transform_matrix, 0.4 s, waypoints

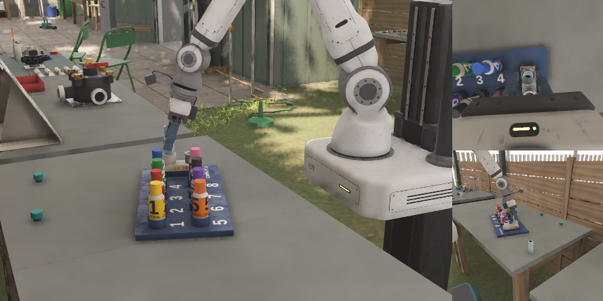R 500 -192 938, 30 -8 -95, -26 -97 0, 36. Base. Camera 857 1158 1383, -34 -89 -32, -93 36 -1
matrix: 0.919 -0.260 0.297 0.500 -0.249 -0.966 -0.076 -0.192 0.306 -0.004 -0.952 0.938; gripper: 0.036
base: 0.000 0.000 0.000

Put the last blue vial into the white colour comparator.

matrix: 0.922 -0.261 0.286 0.495 -0.250 -0.965 -0.074 -0.211 0.296 -0.003 -0.955 0.980; gripper: 0.044
